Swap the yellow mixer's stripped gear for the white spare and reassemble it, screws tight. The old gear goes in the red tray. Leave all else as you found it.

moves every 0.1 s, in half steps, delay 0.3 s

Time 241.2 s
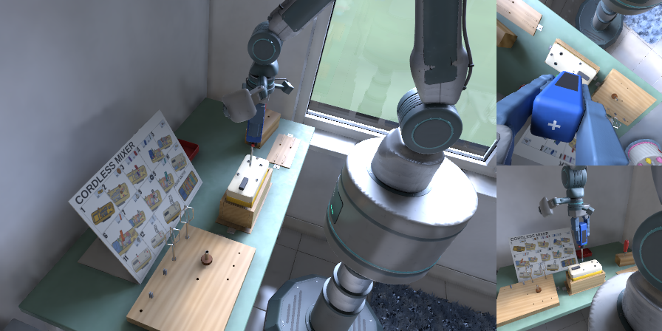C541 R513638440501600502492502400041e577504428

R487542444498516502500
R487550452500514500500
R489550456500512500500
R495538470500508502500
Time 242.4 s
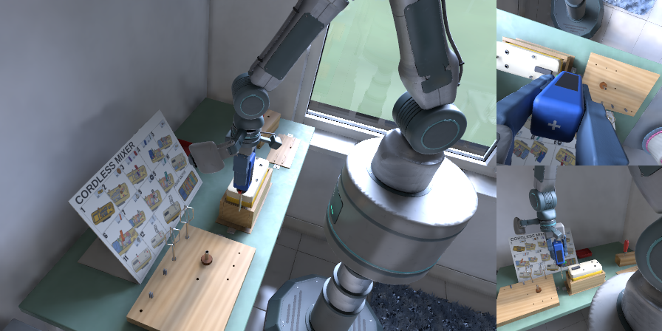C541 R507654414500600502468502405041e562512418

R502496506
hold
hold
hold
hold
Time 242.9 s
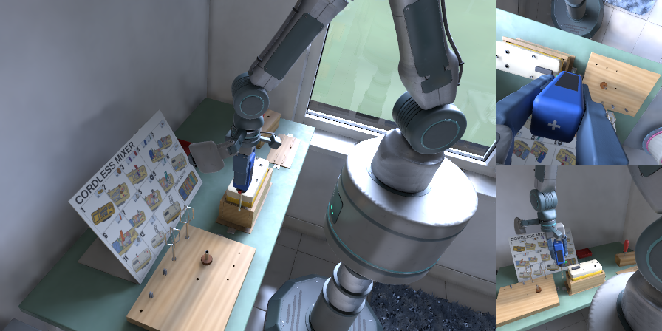C541 R507654415500600502468502405041e561512418

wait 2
R502514502
R502534502
R504558502
R504570502498500500500
R504566502
R504552506
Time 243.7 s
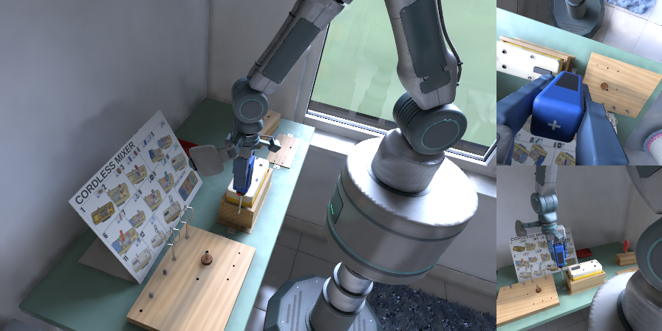C541 R507660415500600502469502405041e555516418

R508528512
R510510518
R509500522
R508496520
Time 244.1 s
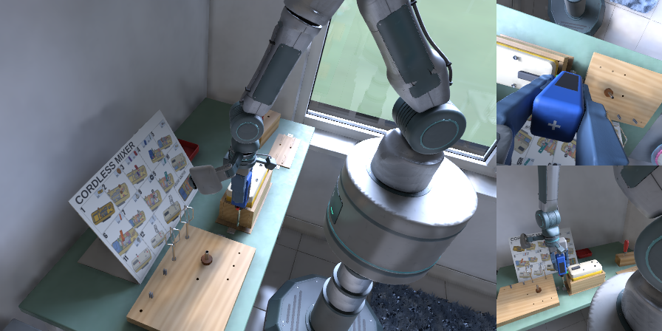C541 R507674416501600501469501405041e546523418

hold
R504496506
R502496502
hold
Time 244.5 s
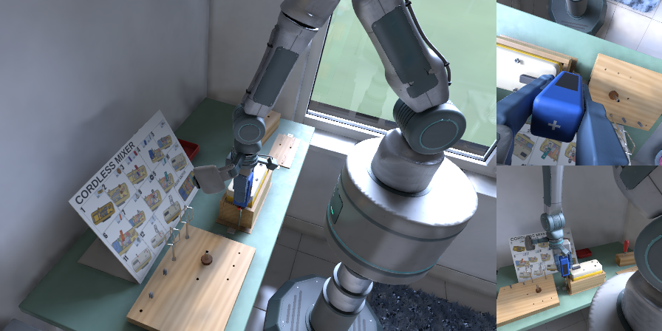C541 R509675419500600501468501405041e546523420

hold
hold
R498490488
R493480478
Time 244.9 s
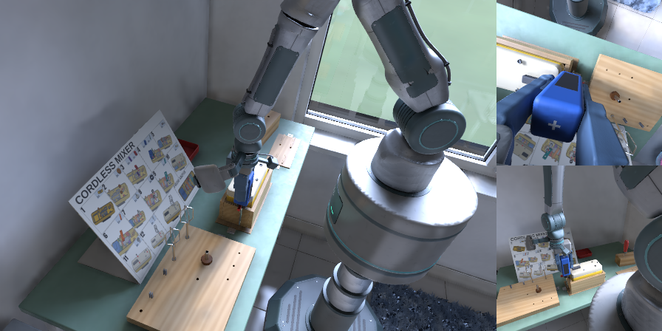C541 R509675419501600501469501405041e546523420

R496462482
R500444492
R502422500
R504408502
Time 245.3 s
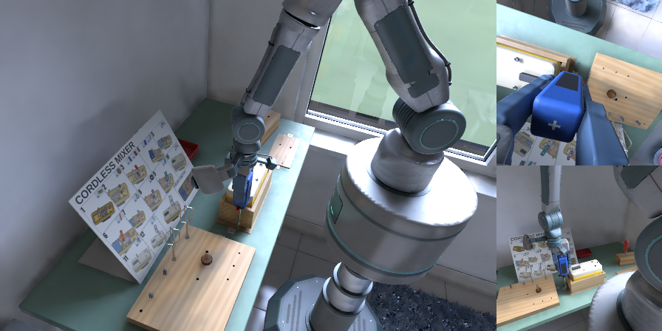C541 R507671416501600501469501405041e549521418

R506406510
R511412522
R521426544
R531442563
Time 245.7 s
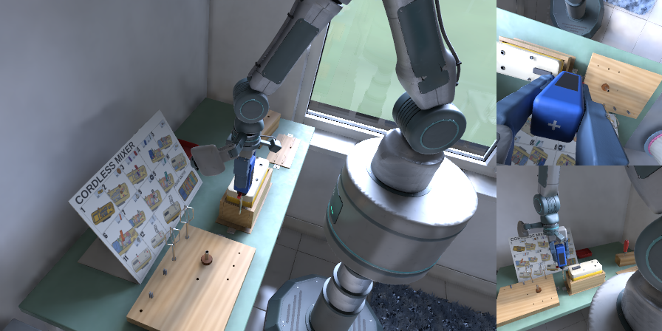C541 R508653417500600501469501405041e563511420

R538466575
R540484579
R534494569
R527498553
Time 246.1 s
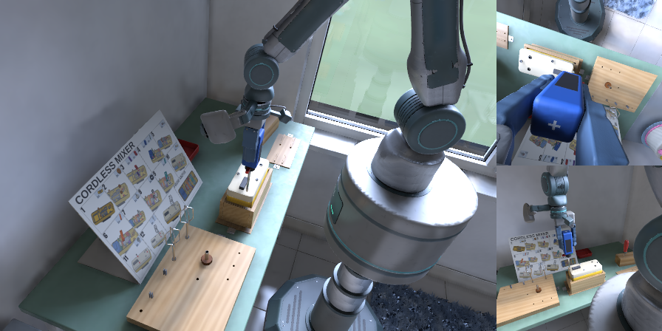C541 R514641429500600500469500405041e576504425

R519502534
R510506518
R506504506
hold
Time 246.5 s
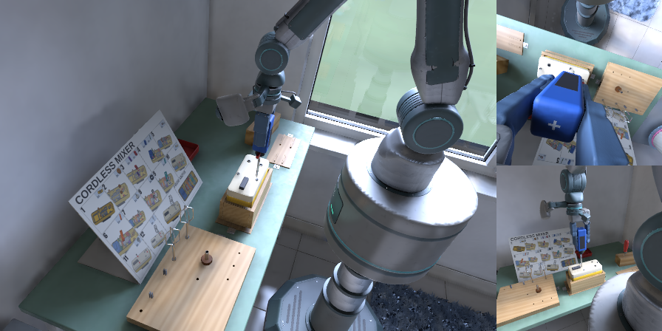C541 R519641441500600501469501405041e579503429

R502496500
hold
hold
hold
hold
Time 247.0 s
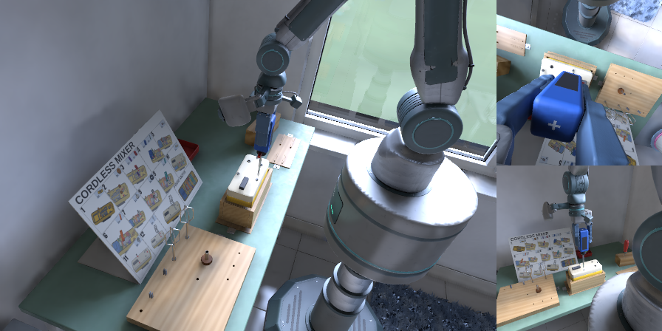C541 R519642442501600501469501405041e579504430

hold
hold
hold
R502496498
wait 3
R504506504
R504516506
R502518504
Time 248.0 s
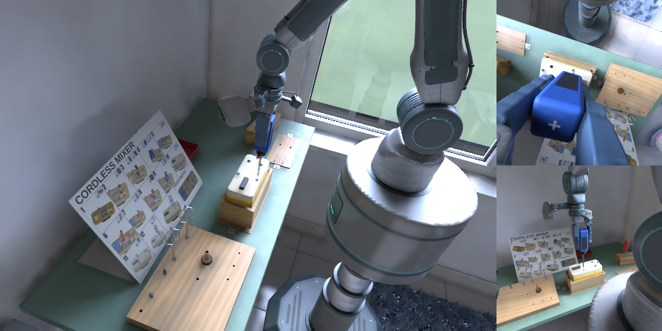C541 R519642442501600501469501405041e578504430

R502514502
R504512500
R504510498
R504510498
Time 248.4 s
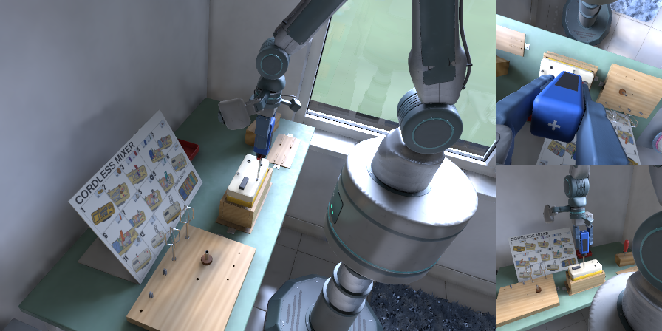C541 R519646443501600501469501405041e575505431

hold
hold
hold
hold
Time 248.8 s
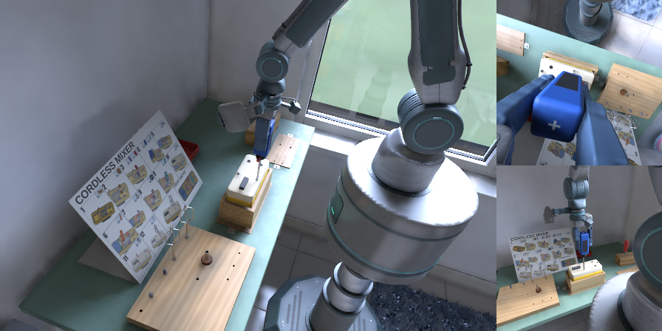C541 R519646442500600502469502405041e574505431

hold
hold
R504510500
hold
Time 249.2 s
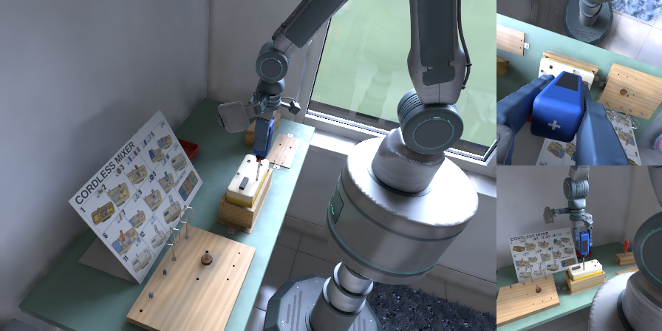C541 R519646442500600502469502405041e574505431

hold
R504510500
R504510500
hold
